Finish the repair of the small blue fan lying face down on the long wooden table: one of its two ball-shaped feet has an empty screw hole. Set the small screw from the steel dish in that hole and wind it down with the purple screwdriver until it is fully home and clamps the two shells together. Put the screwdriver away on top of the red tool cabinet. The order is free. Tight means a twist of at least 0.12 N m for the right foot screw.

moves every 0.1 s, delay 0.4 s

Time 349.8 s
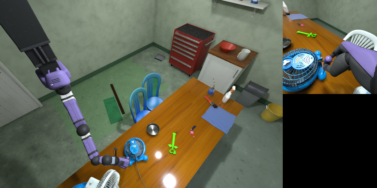C549 R470818336516589543591503459001t518531621i516563622m507532570r492528565l483531556e382753375

R495510504502509501500
R493510504502519502500
R492510506503525502500
R495510505503526502500
R495510504503527503500
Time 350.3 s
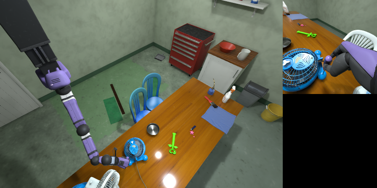C549 R469818337517589542591503458001t518531621i516563622m507532570r492528565l483531556e381755376

R495510504503527503500
R495510506503527503500
R496510506503528503500
R496509507502527503500
R497509507502525504500
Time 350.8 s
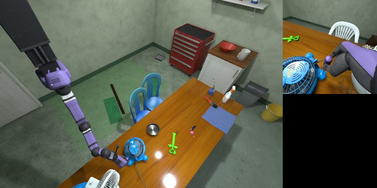C549 R468818336533588534563506423001t518531621i516563622m507532570r492528565l483531556e375772392

R497509507502524504500
R498509506501524504500
R498509507501524504500
R499509506502525504500
R499509506502527504500
